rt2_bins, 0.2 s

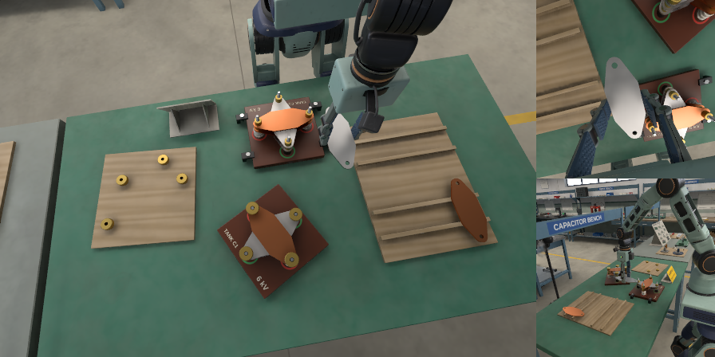R 464 -31 140, 1 0 -100, -1 -100 0, 57. Base. Camera 696 -217 602, -33 3 -94, 17 98 -3

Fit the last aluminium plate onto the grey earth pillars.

0 101 100 129 128 128 128 167 128 128 128
